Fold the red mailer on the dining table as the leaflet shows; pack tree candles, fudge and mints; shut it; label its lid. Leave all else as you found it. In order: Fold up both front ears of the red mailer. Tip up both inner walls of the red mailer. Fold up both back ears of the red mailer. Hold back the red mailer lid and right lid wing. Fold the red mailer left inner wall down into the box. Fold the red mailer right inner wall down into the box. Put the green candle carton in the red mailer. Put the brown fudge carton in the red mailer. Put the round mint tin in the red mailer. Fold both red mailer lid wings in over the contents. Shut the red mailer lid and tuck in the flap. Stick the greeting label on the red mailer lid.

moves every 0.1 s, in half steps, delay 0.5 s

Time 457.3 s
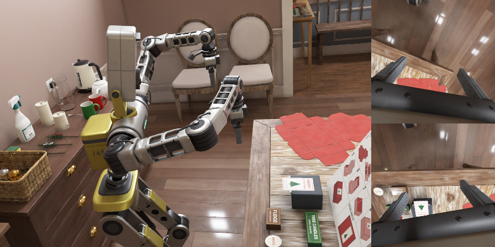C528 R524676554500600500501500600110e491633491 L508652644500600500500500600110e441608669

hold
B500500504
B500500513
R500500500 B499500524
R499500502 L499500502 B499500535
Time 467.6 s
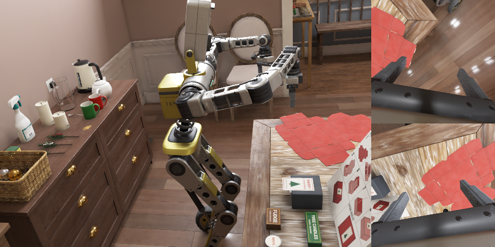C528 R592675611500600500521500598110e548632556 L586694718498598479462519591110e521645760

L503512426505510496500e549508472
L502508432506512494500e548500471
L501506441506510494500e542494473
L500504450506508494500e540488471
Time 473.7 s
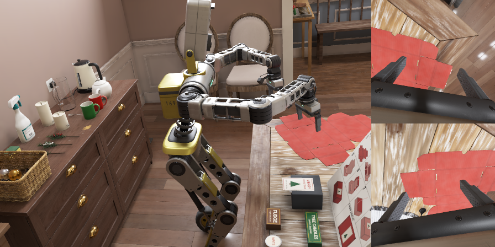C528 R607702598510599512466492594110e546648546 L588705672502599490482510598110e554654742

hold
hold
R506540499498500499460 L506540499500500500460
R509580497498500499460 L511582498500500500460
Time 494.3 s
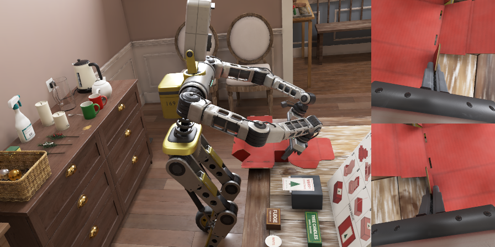C528 R577734589450585517520492598002e542672546 L588734642447585504521508597002e572674695

R536496507480506439500 L538496508491494437500
R536498507482506440500 L538500508491494437500
R536502507482508440500 L538502508491494437500
R538506508482508440500 L539506509491492437500
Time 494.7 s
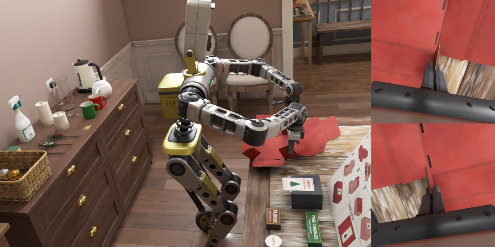C528 R585729590493600502520500598002e539666538 L596729643492600501521501598002e572667708

R533506508484508444528 L536508507491492441500
R521504504490506465500 L523504505494496462500
R508502503497502486500
Re503494502
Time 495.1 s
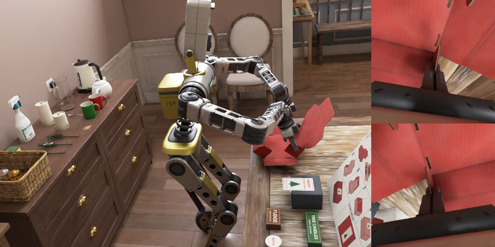C528 R593728593537592487525503597002e539665537 L604728645539592496516498599002e569667717

R493496500
R467466510
R443438518499496504530
R451428506499478516500
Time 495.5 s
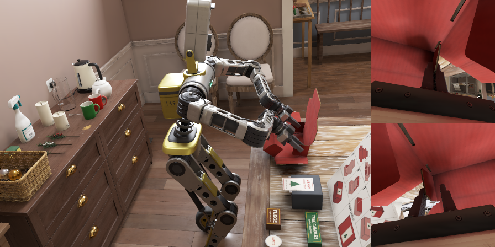C528 R600729594567570476532502595030e540671542 L611729646571570493511499599002e565673720

R471432486497460527500
R490440472497448534500e460422433 L501500498
R500446467498442539500
R506446466498440539500
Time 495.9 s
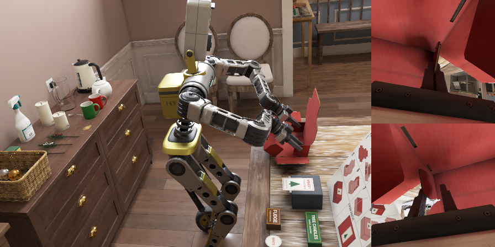C528 R597726595568569476531502595030e540669541 L611729646571570493511499599002e565673720

R510448466500438536500
R521452471509436527500
R531456478518434517500
R543462485527436503500
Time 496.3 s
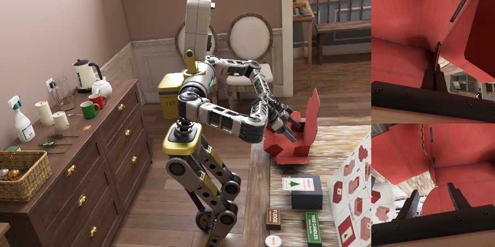C528 R589711593559580492504507600060e535657530 L611729646571570493511498599002e565673719

R552468491533438493500
R557472494538440489500
R555472496538442489500
R548476496533450490500
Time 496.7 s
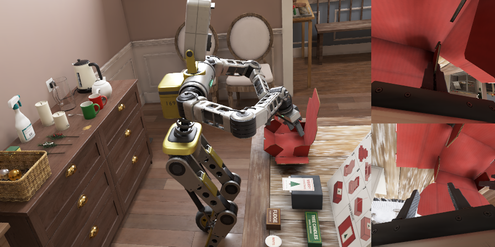C528 R592700586535592516458500591060e527647522 L611729646571570493511498599002e565673719

R541482496527460491500
R537484495523466491500
R524490497516476494500
hold
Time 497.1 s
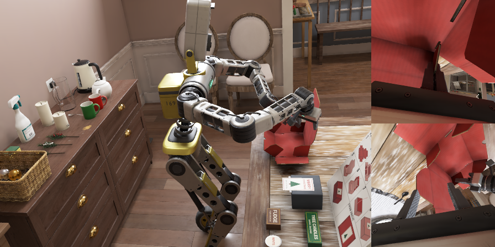C528 R603692584520584551421483559060e528652523 L611729646571570493511498599002e565673719

hold
hold
R501500498
hold
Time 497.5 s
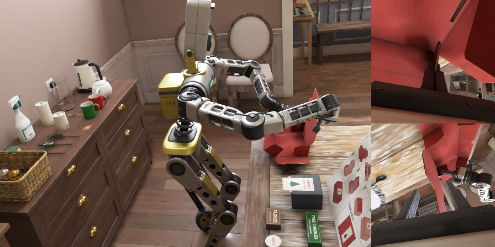C528 R613687583504569573406479525060e539656535 L611729646571570493511498599002e565673719

R501510510
R502536537499500497500
R501556560
R500562569499500497500e502528511
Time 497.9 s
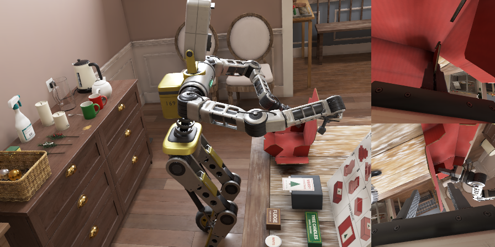C528 R614687583502566575404479521060e541656538 L611729646571570493511498599002e565673719

R500552558
R500526529
R500506507
hold
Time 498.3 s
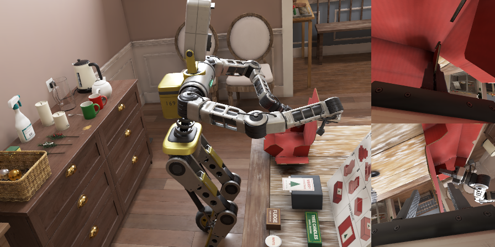C528 R614692588502567574404480521060e541658538 L611729646571570493511498599002e565673719

R500500500500500500460
R500500500500500500460
R500500500500500500460
hold
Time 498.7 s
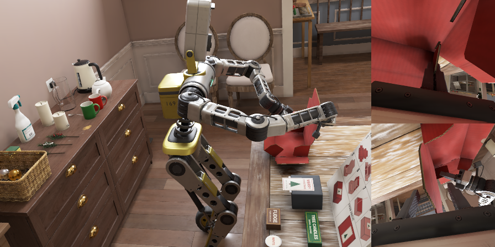C528 R614700598503567574404481521060e542663541 L611729646571570493511498599002e565673719

hold
hold
hold
hold
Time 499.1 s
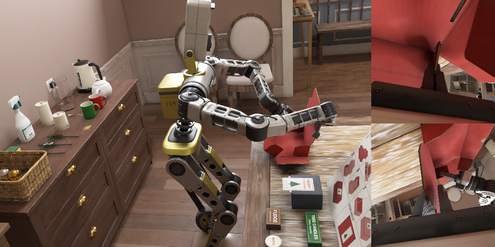C528 R614700598503567574404481521006e542663541 L611729646571570493511498599002e565673719

L500500500498500499528
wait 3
L487488501
L456456505e501482510
R500500500499500497500 L435436515497492505540e498476521
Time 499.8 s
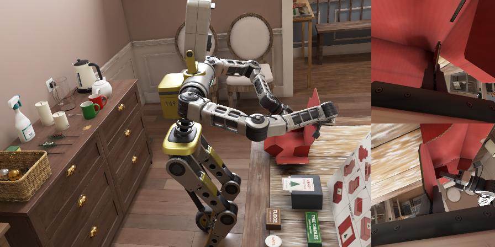C528 R614700598503567574404481521003e542663541 L611729646571570493511499599013e565673720

R503500499499500494500 L440450537483476518540e487480534
R507500500498500492500 L455470554473460530540
R509500501497500491500 L469486561467452536534
R507500500498502489500 L478496562465450539500
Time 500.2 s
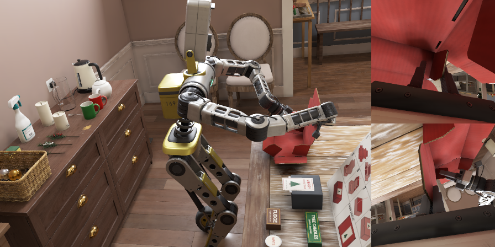C528 R614700598503567574404481521003e542663541 L610728646571570493511499599030e565673720

R508500498498502489500 L482500564465450539500
R507500500498500492500 L482500564466450537500
L483498563464450536500
L481498562463450538500
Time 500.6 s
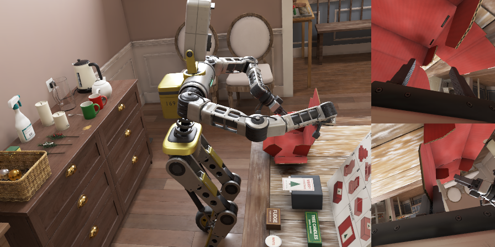C528 R614700598505567574403484521003e541663541 L597717653563577495494511599075e562669728

L480498563465450539500
L480500563465450539500
L481504562463450538500
L483522556468456534500
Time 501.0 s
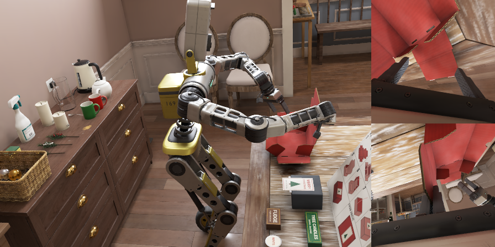C528 R616700598509568573403490521003e541663540 L593717667541591492452529583100e552665741

L489560543477470523500
L494576527488482514500
L496546514
R501500498 L498512503
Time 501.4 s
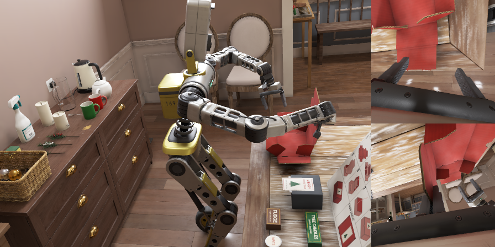C528 R616700598509568573403490521003e541663540 L588716681519595477417528548100e537659753

hold
L500500500500500500500
hold
L499508497
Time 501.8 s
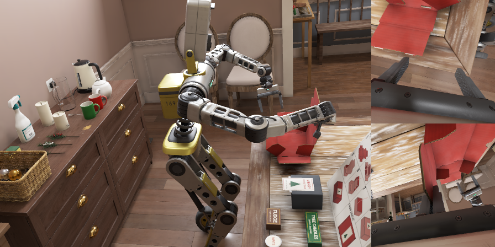C528 R616700598509568573403491521003e541663540 L586727691509593463404518521100e529656757

L498532492
L496540481499500497500
L494518465497500486500
L494492455494500472500
L497480457491500458500
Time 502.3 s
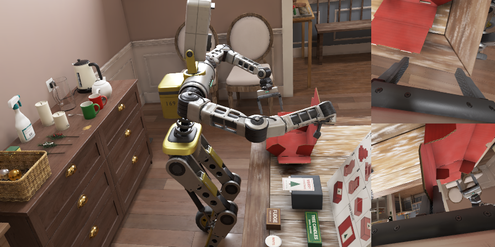C528 R616700598509568573403491521003e541663540 L586729691509593463404517521100e529656757

L500476460489500452500
R501500503 L495480449490502465500
L490488436494502480500
R503500502501502498500 L485490425498502489500e535536480
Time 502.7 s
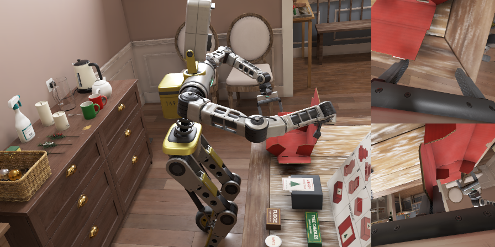C528 R616700598509568573403491521003e541663540 L585734687513592462405522520100e531659756

R502502504 L483488417500502493500e549544470
L481494409
L487492417
L515488441505500515500
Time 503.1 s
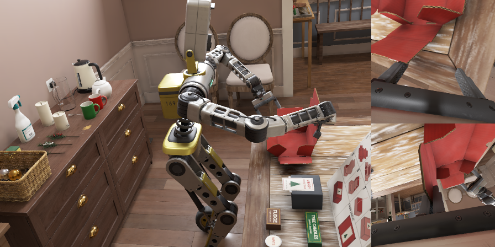C528 R616700597509568573403491520003e541663540 L584729677540581456416551517100e527658758

L551484466508500532500
L571484475507502533500
R501500503 L584488471503502521500
L572496463e547502450
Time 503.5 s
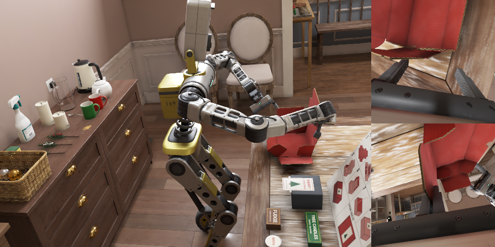C528 R616700598509568573402491520003e541663540 L581727660545577455419557517100e537667752

L536500452
L507506449512498503500
L498518460540488512500
L500528474554484516500
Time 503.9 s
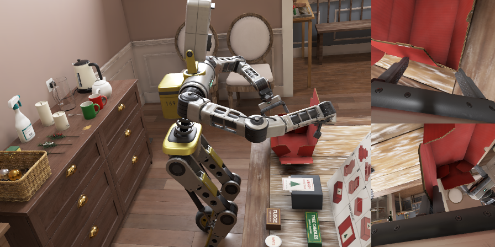C528 R616700597510568573403492521003e541663539 L590724650531586459411541519100e550671741

L502534482545490520500
L503540492527496520500
L503548502513498523500
L504552512507500522500
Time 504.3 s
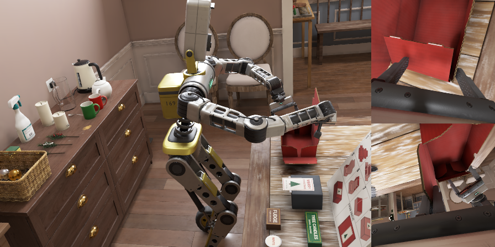C528 R617699596512568572403494522003e540663539 L598724642526589464408535520100e559673730

L505538518502500511500
L502524526501516503500e495498518
L497514541503552499500e495486537
L500506550506582499500
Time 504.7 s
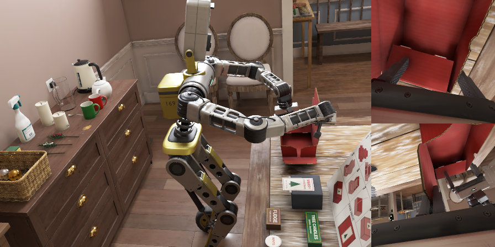C528 R616700597512568573403494522003e540663539 L598728637515599496403515521101e570673709

L514504552506598499500
L528502545506604494500
L541504536507606486500e496478524
L547502519509606475480e499480516
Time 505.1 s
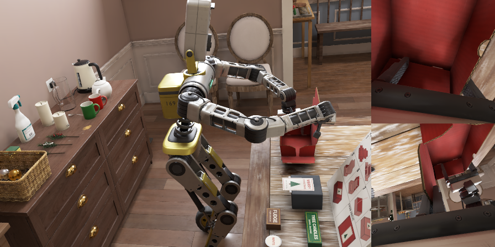C528 R616700598511567573403492522003e540663539 L598736640505600498404505527100e569675708

L549498501513604463500e498484513
L539496488510582452460e495494516
L519496482502540446474e490504519
L507498483495508449469
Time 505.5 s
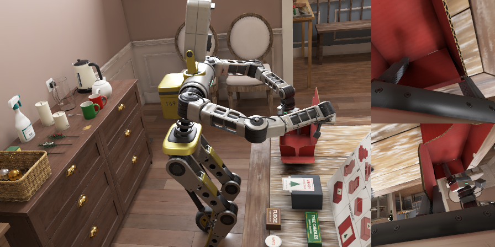C528 R616700598511567573403492522003e540663539 L601737650507600498445505583100e568671716

L502500479490500457500
L501504491494498470479
hold
L503502499501496496500
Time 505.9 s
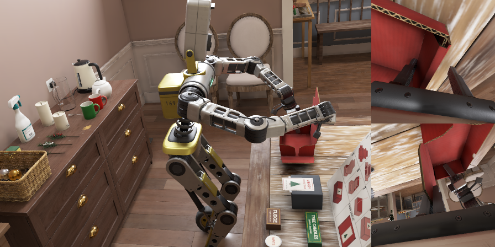C528 R616700598511567574403492522003e540663539 L610737652526596494511503599067e567668720

hold
hold
R498502503502498501533 L502502497501496498497
L502502497501496498497
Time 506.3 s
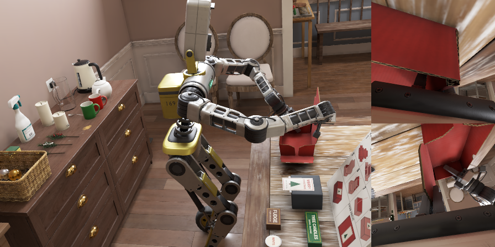C528 R616700598511568573403492522003e540663539 L611736647558580486522501597016e564672723

L501502498500496500497
L500502500500498500497
R498484484 L500502500500498500497
R492452450 L500502500500498500497
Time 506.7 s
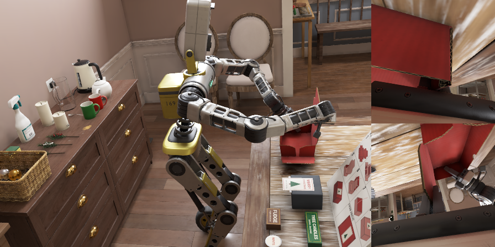C528 R616700597511568572403492522003e540663539 L611736647559579486523500597009e564672723

R487436422499508502484 L500502500500498500497
R478446414495522504500
R472474422493540507500e434476426
R470508437491558511500e422478425
